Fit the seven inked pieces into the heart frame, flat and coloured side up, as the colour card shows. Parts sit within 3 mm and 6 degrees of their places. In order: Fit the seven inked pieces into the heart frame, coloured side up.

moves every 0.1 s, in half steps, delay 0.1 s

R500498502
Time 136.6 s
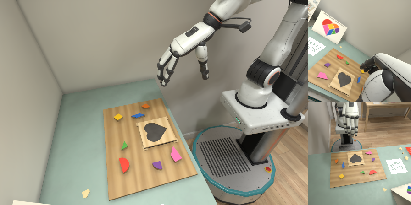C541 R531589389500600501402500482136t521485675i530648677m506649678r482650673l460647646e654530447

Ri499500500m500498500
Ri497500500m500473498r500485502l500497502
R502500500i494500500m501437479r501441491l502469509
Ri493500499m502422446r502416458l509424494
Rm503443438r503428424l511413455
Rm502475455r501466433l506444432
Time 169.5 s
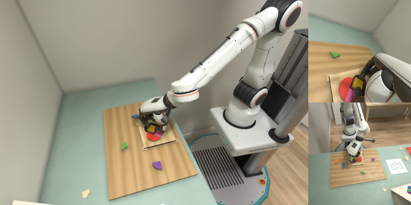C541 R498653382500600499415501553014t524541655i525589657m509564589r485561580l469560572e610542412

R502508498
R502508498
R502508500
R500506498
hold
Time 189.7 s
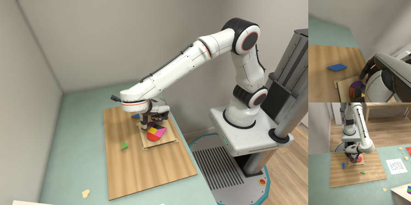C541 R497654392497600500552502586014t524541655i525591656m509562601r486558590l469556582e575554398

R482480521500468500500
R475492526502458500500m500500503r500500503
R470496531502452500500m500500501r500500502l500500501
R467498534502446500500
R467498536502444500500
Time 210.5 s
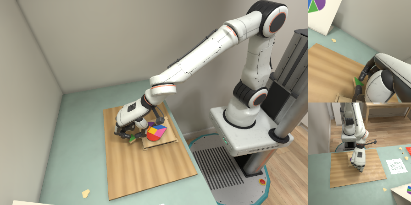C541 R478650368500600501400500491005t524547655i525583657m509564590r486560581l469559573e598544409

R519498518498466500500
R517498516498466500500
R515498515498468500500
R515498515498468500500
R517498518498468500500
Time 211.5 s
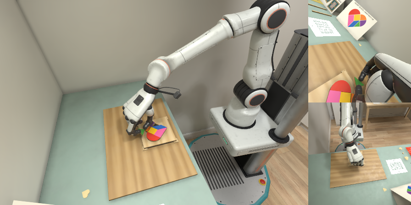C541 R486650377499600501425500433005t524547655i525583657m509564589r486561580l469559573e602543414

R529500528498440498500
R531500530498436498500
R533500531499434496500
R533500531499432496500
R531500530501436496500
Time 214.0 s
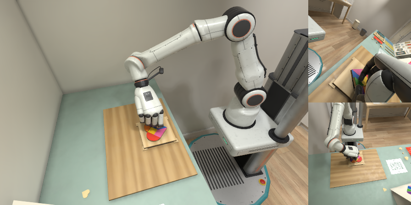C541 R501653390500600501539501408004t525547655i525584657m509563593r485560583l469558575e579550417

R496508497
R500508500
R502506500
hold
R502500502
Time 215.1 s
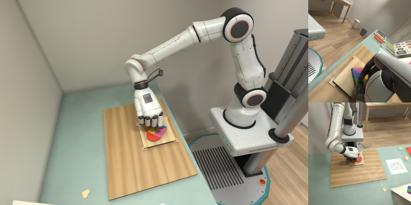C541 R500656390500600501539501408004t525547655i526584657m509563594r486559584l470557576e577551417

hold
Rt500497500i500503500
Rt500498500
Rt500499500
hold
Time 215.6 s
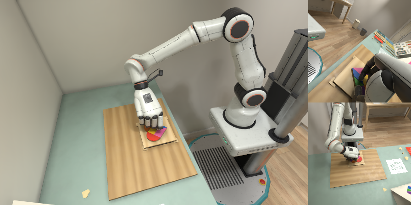C541 R500656390500600501539501408008t524545655i526586656m509563594r486559584l470557576e577551417

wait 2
R502492500t500496500i499506500m500500502r500500502l500500501
R502482500t500491501i498514500m500499506r500498504l501498503
R504464501500502500500t499487500i498515499m500499508r500498507l501497504
R504450501t499490500i499510500m500499507r500499507l501498504
R504432501500506500500i499503500m499500505r500500503
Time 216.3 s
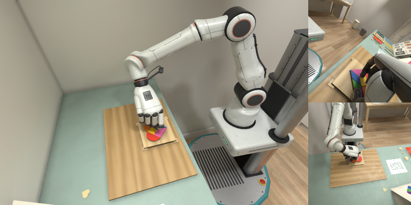C541 R501651390500600501538501408025t524535655i524600656m509562601r486557589l470555580e579550417

R508418500500510500500r500500503l501500502
R515404499500518500500l501500502
R521400498500528500500m500500501
R529406495498544500500l500501502
R540422493498556498500
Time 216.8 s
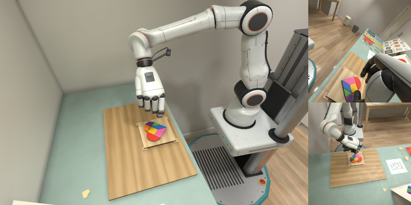C541 R505625389499600501516501401029t523532655i523601656m508562605r486557593l470555583e596544417

R544454492498562498500
R544480492500564500500
R540496493500558502500
R536498495500550502500
R527500497500538502500
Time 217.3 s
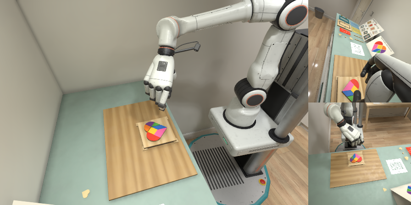C541 R515619387500600500465500406028t523532655i523601656m509562605r486557594l470555584e620541416

R519500497500526502500
R511500498500516500500
R506498499500508500500
hold
hold
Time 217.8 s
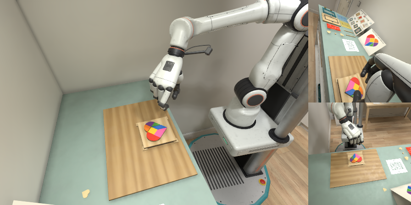C541 R518619386500600500448500415028t523532655i523601656m509562605r486557594l470555584e633543416

hold
hold
hold
R500500500
hold
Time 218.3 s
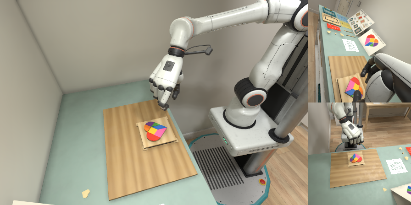C541 R518619386500600500448500414028t523532655i523601656m509562605r486557594l470555584e633543416

hold
R500500502
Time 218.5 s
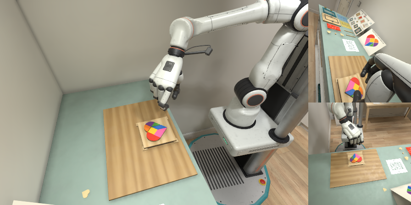C541 R518619386500600500448500414028t523532655i523601656m509562605r486557594l470555584e633543416

hold
hold
hold
hold
hold
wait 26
done
